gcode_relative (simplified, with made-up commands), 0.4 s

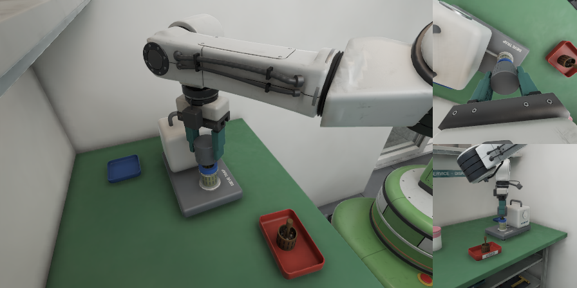R 794 -98 142, 0 0 -100, -68 74 0, 51. Base. Camera 885 316 466, -21 -77 -60, -95 30 -5

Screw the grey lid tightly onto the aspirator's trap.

G91 G1 X0.0 Y0.3 Z-15.5 A0.0 B0.0 C0.0 S40.6
